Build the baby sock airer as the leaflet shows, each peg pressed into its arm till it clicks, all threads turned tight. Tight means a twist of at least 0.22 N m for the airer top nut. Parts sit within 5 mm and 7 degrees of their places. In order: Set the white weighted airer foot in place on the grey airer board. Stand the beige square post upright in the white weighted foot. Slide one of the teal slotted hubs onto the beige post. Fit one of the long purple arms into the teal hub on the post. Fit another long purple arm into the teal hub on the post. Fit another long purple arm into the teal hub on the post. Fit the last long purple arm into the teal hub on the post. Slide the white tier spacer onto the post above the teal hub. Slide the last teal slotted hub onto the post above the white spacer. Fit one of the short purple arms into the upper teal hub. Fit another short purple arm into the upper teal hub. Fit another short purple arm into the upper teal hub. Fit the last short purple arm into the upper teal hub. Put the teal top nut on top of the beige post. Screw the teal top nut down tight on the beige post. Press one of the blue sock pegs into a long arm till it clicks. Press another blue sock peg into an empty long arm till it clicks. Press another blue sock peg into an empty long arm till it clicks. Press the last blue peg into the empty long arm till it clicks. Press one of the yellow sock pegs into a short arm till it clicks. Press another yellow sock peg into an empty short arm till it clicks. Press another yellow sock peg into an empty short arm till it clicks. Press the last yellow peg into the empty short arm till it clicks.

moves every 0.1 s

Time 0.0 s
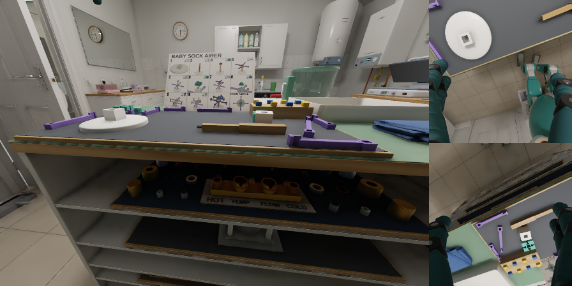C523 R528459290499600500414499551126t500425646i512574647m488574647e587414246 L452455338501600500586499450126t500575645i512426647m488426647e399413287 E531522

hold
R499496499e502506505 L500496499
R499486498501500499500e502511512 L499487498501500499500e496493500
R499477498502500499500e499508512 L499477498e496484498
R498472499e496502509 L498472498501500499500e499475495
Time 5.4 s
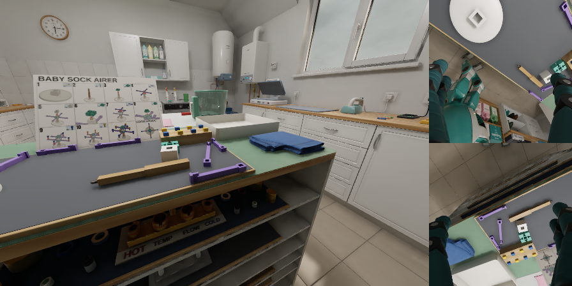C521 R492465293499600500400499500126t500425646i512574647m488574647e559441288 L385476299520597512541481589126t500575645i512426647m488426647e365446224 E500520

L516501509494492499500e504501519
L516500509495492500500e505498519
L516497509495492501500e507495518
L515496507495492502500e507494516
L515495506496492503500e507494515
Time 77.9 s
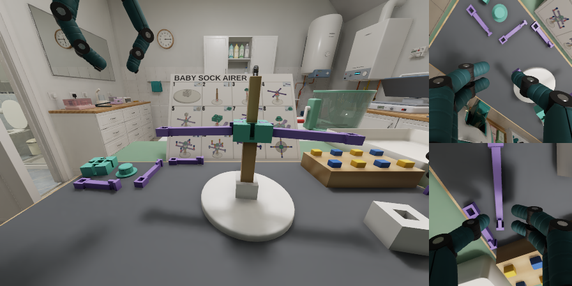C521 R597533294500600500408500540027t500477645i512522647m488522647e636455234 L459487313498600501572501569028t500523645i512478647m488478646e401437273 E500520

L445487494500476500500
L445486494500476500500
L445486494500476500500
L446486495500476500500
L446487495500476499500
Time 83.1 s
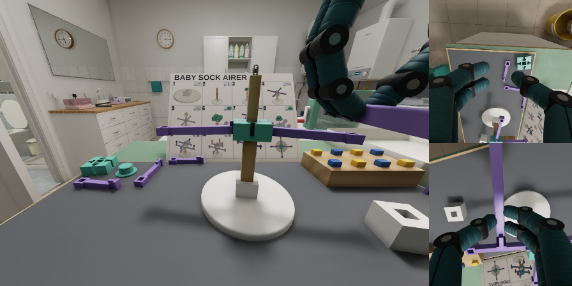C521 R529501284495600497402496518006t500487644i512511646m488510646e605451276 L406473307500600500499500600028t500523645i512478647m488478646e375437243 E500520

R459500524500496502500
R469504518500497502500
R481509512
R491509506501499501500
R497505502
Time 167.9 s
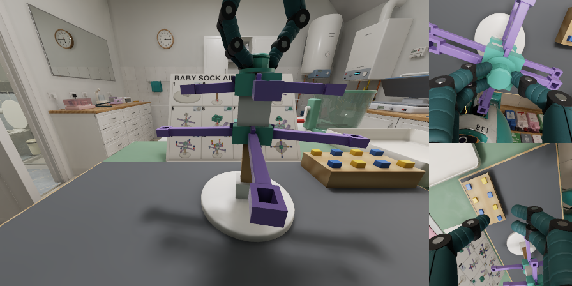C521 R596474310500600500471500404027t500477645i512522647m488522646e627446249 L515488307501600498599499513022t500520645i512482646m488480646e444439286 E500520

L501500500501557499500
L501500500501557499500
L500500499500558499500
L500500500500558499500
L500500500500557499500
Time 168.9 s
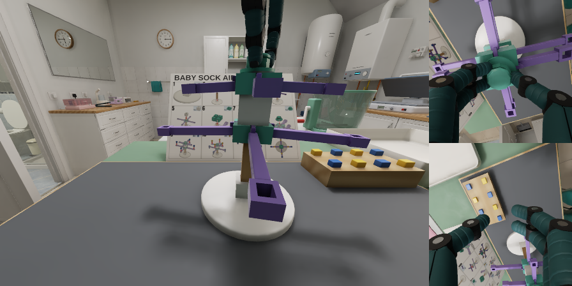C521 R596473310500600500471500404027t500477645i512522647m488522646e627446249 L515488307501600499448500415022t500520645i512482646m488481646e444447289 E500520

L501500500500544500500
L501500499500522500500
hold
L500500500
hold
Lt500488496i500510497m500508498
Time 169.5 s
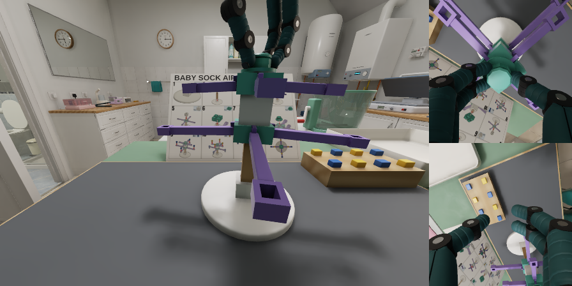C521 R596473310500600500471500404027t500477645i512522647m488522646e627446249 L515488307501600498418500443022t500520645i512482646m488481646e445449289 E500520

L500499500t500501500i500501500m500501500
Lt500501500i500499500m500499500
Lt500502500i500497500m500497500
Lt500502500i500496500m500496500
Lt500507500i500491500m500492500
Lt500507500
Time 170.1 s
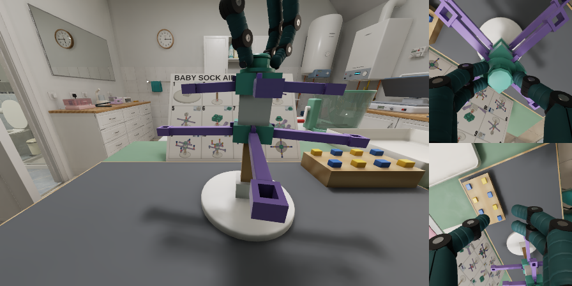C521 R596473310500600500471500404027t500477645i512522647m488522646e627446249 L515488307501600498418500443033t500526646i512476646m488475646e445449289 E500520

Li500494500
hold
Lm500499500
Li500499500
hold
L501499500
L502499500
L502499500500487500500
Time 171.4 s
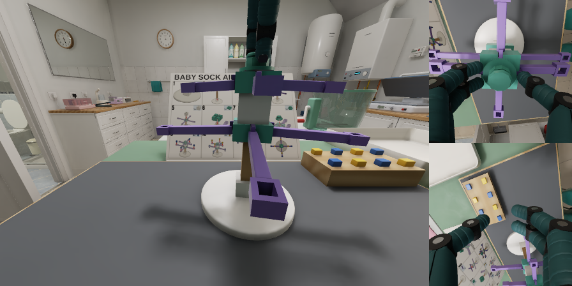C521 R596473310500600500471500404027t500477645i512522647m488522646e627446250 L516487307502600498492498400043t500531646i512470646m488471646e445444288 E500520

L500500500500442501500
L500500500499443501500
L500500500499443501500
L500500501500443500500
L499500500500443500500e498489496
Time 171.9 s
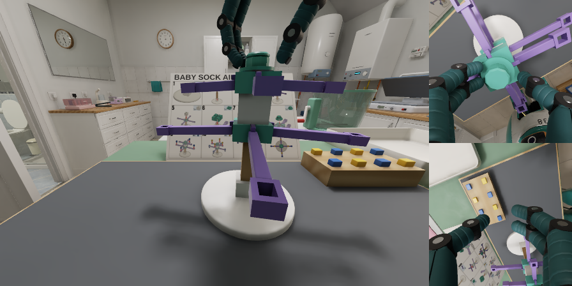C521 R596473310500600500471500404027t500477645i512522647m488522646e627446250 L516487307501600499584498446043t500531646i512470646m488471646e444441287 E500520

L499500500499443501500
L500500500499442501500
L500501500500442501500
L500499500500443501500
L500499500500443500500
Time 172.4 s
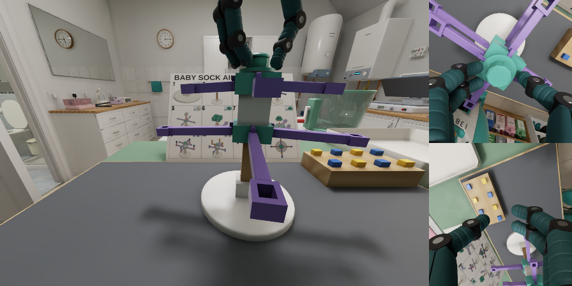C521 R596473310500600500471500404027t500477645i512522647m488522646e627446249 L516487307501600499588500548043t500531646i512470646m488471646e444435285 E500520

L500500500500443500500e500487494
L500500500499443501500
L500500500499442501500
L500501500499442501500
L499500500500443500500
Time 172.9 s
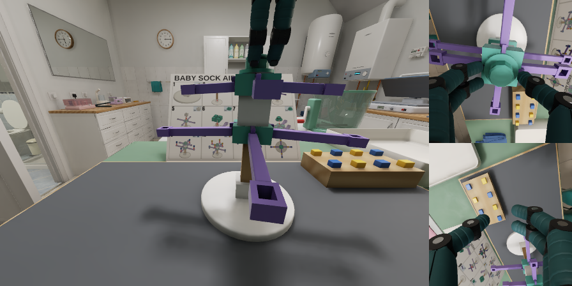C521 R596474310500600500471500404027t500477645i512522647m488522646e627446249 L516488307501600498499502600043t500531646i512470646m488471646e445430282 E500520

L500499500500443500500
L500500500499443501500e504485491
L500500500499443501500
L500500500500443501500
L500500500500443501500
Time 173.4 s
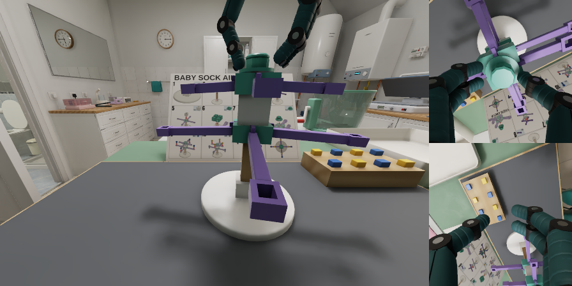C521 R596473310500600500471500404027t500477645i512522647m488522646e627446249 L516487307501600499412502547043t500531646i512470646m488471646e447422277 E500520

L500501500500455500500
L500501500500478500500
hold
hold
Lt500496500i500504500m500504500
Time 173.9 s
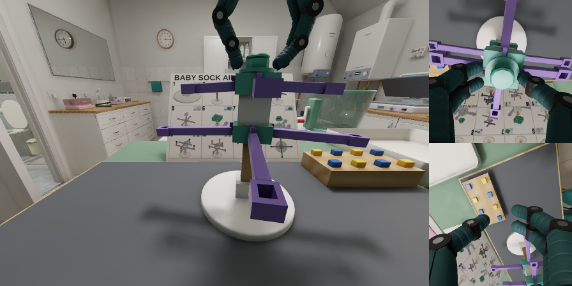C521 R596473310500600500471500404027t500477645i512522647m488522646e627446249 L516488307501600499400501509043t500531646i512470646m488471646e448419276 E500520

Lt500495500i500505500
Lt500495500m500504500
Lt500495500i500505500m500504500
Lt500495500i500505500m500504500
Lt500495500i500505500m500504500
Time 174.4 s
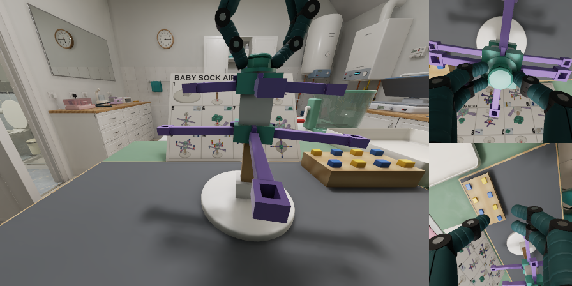C521 R596473310500600500471500404027t500477645i512522647m488522646e627446249 L516488307501600499400501509029t500523646i512478646m488477646e448419276 E500520

Lt500500499i500505500m500504500
Lt500501500i500505500m500504500
Li500499500m500504500
Li500499500m500504500
Lm500501500
Lt500491497i500507498m500505498
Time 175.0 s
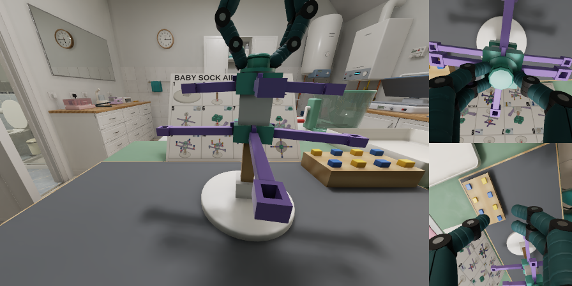C521 R596473310500600500471500404027t500477645i512522647m488522646e627446249 L516488307501600499400501509027t500524646i512480647m488481647e448419276 E500520

Lt500485495i500512497m500509497
Lt500488496i500509497m500508497
L500500500500504500500t500487496i500510497m500510497
L500500500500523500500t500485495i500511496m500512496
L500500500500545499500t500484494i500512496
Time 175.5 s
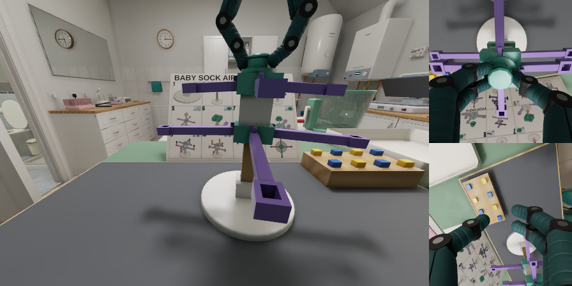C521 R596473310500600500471500404027t500477645i512522647m488522646e627446249 L516488307501600499405502532022t500522645i512482646m488482646e448421276 E500520

L500500500500555499500t500483494i500513496m500513496
L500500500501557499500
L500500500501558500500
L500500500500558500500
L501500500500557499500t500481492i500515494m500515494
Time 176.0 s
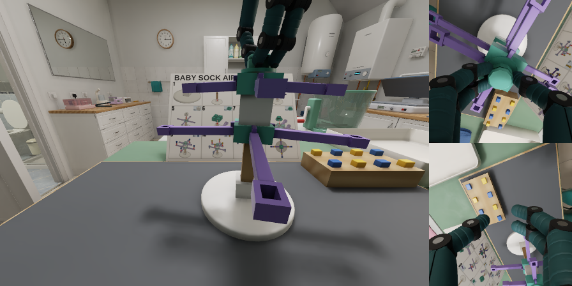C521 R596473310500600500471500404027t500477645i512522647m488522646e627446249 L516488307501600498483502598022t500521645i512483646m488482646e445428281 E500520

L501500500501557499500t500483493i500514495m500514495
L500500500501558499500t500484494i500513495m500513495
L500500500501558499500e500509505
L501500500501557500500t500482493m500514495
L501500499501557500500t500483494m500513496
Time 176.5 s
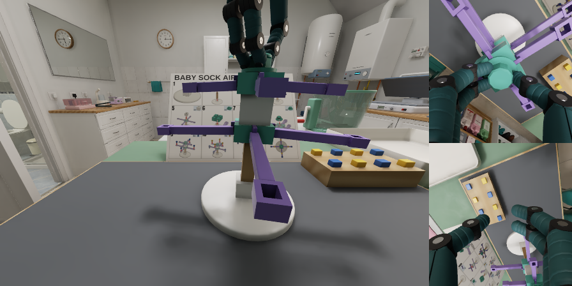C521 R596473310500600500471500404027t500477645i512522647m488522646e627446249 L516488307501600499578500562022t500522645i512483646m488482646e444434284 E500520

L501500499500558499500
L500500500500558499500
L500500500500557499500t500482493m500513495
L500500500500557499500t500483493i500512496m500512495
L501500500501558499500
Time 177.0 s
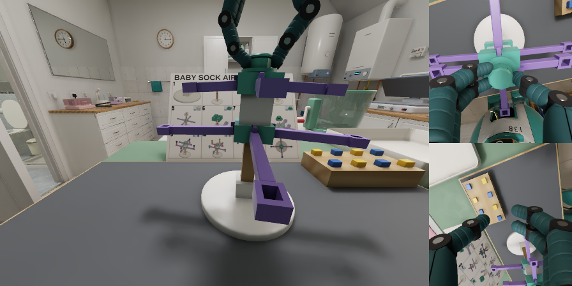C521 R596473310500600500471500404027t500477645i512522647m488522646e627446249 L516488307501600498592499461022t500522645i512483646m488483646e444440286 E500520

L501500500501558499500t500482493i500513496m500513495e499506502
L500500499500557499500t500483494i500512496m500512496
L500500499500557499500
L500500500500558499500
L501500500500558499500t500482493i500513496m500513496
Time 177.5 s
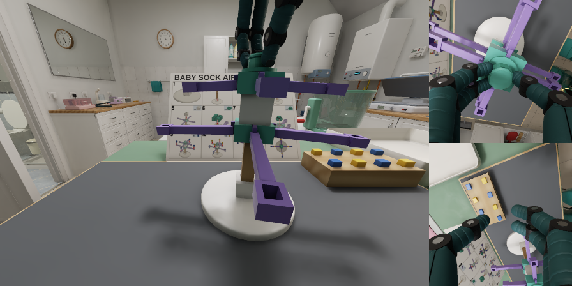C521 R596473310500600500471500404027t500477645i512522647m488522646e628446249 L516488307501600499509499400022t500522645i512483646m488483646e445444288 E500520

L500500500500557499500t500479492i500515495m500515495
L500500500500557499500t500481492i500514495m500514495
L500500500500558500500t500480491i500515494m500515494
L500500500500554500500t500478490i500517493m500517493
L500500499500534500500t500477490i500518493m500518493
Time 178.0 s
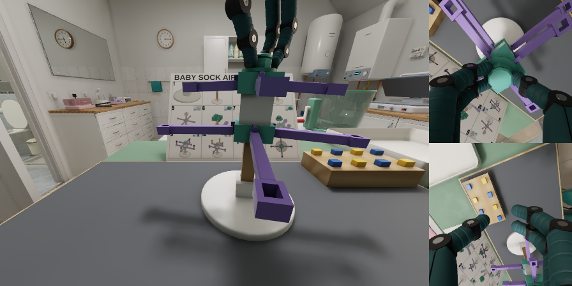C521 R596473310500600500471500404027t500477645i512522647m488522646e627446249 L516488307501600498421500439022t500521645i512483646m488482646e445448289 E500520

L500500500t500479491i500516494m500516494
Lt500484494i500513496m500512496
L500500500500500500500
Lt500488496i500510497m500510497
Lt500496499i500504499m500503499
L500499500t500501500i500499500m500499500
Lt500502500i500498500m500498500
Lt500502500i500497500m500497500
Lt500503500i500496500m500496500
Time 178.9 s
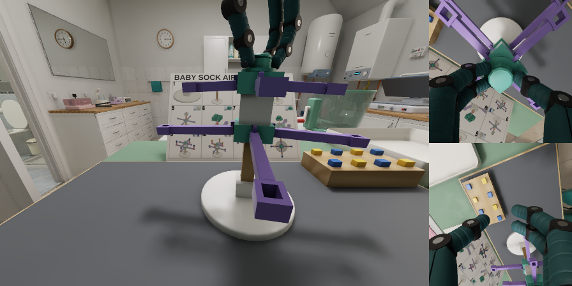C521 R596473310500600500471500404027t500477645i512522647m488522646e627446250 L516488307501600498418500443027t500525646i512480647m488480646e445449289 E500520

Lt500508500i500490500m500490500
Lt500506500
hold
hold
hold
Li500499500
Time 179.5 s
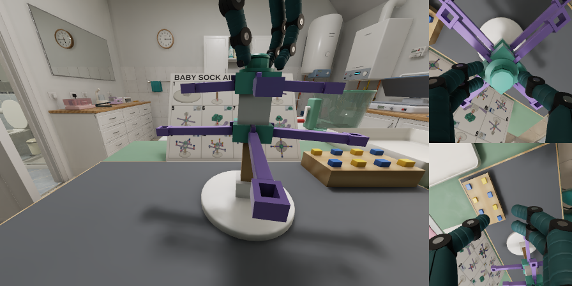C521 R596473310500600500471500404027t500477645i512522647m488522646e627446250 L516488307501600498418500443044t500531646i512470647m488470646e445449289 E500520

hold
hold
L501499500500496500500
L501499500500476500500
L500500500500455500500
L499500500500445500500e498491498
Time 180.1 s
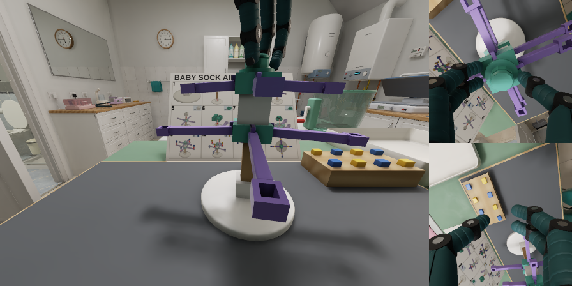C521 R596473310500600500471500404027t500477645i512522647m488522646e627446250 L516488307501600499451500413044t500531646i512470647m488470646e445447289 E500520

L500500500499443501500
L500500500499442501500
L500500500499442500500
L500500500500443500500
L500500500500443501500
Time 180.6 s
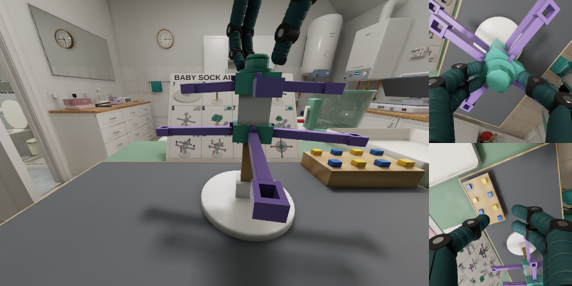C521 R596473310500600500471500404027t500477645i512522647m488522646e627446249 L516488307501600499553498416044t500531646i512470647m488470646e445443288 E500520

L500500500499443501500e499489496
L500500500500443500500
L499500500500442501500
L500500500499442501500
L500500500499443500500
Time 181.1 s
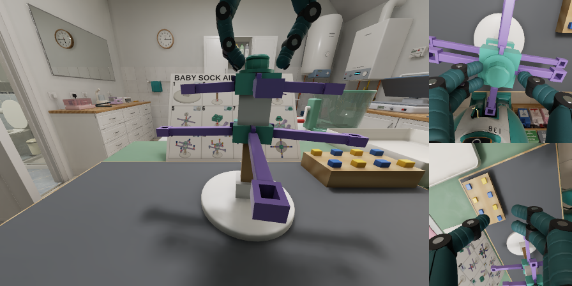C521 R596473310500600500471500404027t500477645i512522647m488522646e627446249 L516488307501600498600499507044t500531646i512470647m488470646e445438286 E500520

L500500501500443500500
L499500500500443501500
L500499500500443501500e501487494
L500500500499443501500
L500500500499442500500
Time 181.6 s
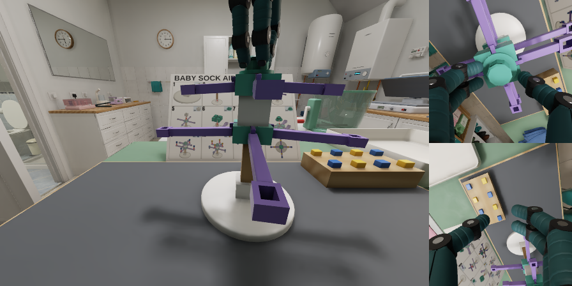C521 R596474310500600500471500404027t500477645i512522647m488522646e627446249 L516488307501600498542501591044t500531646i512470647m488470646e445433283 E500520

L500501500499442501500
L500499500500443501500
L500500500500443501500e503485492
L500500500500443500500
L500500500499443500500
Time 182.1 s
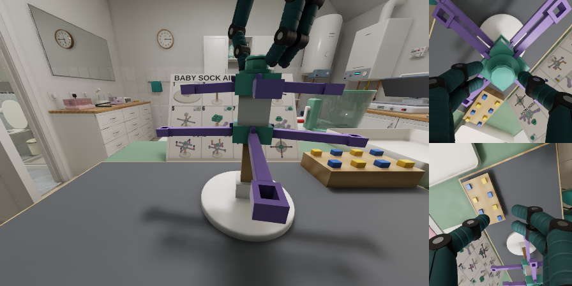C521 R596474310500600500471500404027t500477645i512522647m488522646e627446249 L516488307501600499449502586044t500531646i512470647m488470646e446426280 E500520

L500500500499443501500
L500500500499442501500
L500501500500446501500
L499501500500467500500
L500500500500488500500
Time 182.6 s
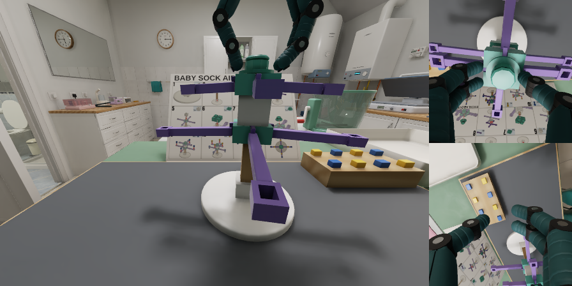C521 R596473310500600500471500404027t500477645i512522647m488522646e627446249 L516488307502600499400502509044t500531646i512470647m488470646e448421276 E500520

hold
hold
L500500500t500495500i500505500m500504500
Lm500505500
Lt500494500i500505500
Lt500494500i500505500m500505500
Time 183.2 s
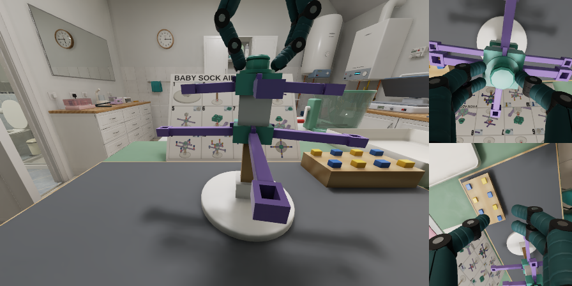C521 R596473310500600500471500404027t500477645i512522647m488522646e627446249 L516488307501600499400501508035t500526646i512474647m488474646e448420276 E500520

Lt500494500i500505500m500505500
Lt500494500i500505500m500505500
Lt500500499i500505500m500505500
Lt500498500i500501500m500501500
Lt500489496i500507497m500506498
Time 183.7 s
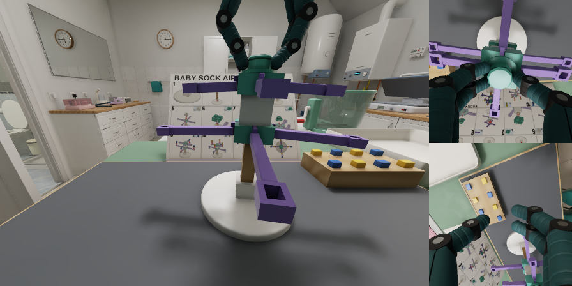C521 R596473310500600500471500404027t500477645i512522647m488522646e627446249 L516488307501600499400501508026t500523646i512479647m488479647e448420276 E500520

Lt500479492i500513495m500512496
L500500500500504500500t500474488i500519493m500518493
L500500500500524500500
L500500500500546499500i500519493m500518493
L501500500500555499500
